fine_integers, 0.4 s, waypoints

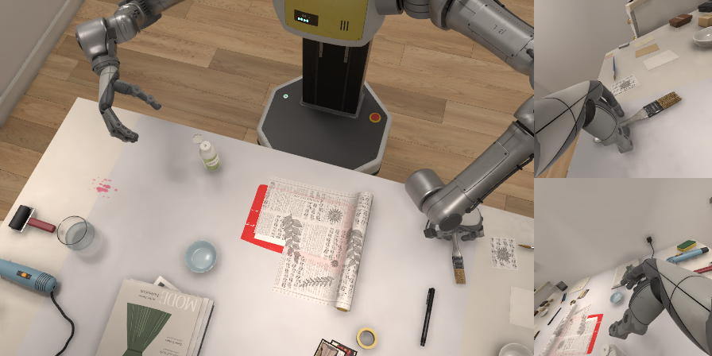R 560 -318 242, 15 87 -47, 99 -17 0, 79, tips 11 4 134, 25 99 136, 7 99 135, -12 99 131. L 539 472 3, 14 8 -99, 28 -96 -3, 10, tips 17 -32 122, 18 -70 124, 7 -47 80, -11 -43 71. Camera 996 205 1142, -38 -19 -90, -32 94 -7
55980,-31787,24203,-17125,-14469,-10252,7885,1089,362,13403,2504,9877,13551,694,9858,13527,-1151,9913,13139,53888,47223,282,-30472,-4343,-2335,1047,1659,-3158,12180,1819,-6985,12362,704,-4665,8029,-1064,-4315,7146

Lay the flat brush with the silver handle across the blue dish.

56017,-31779,24179,-17120,-14462,-10254,7891,1072,373,13397,2501,9892,13550,691,9872,13529,-1122,9885,13136,53954,47183,168,-30470,-4342,-2335,30,1810,-3874,12189,1929,-6147,12358,703,-4673,8047,-1066,-4278,7111
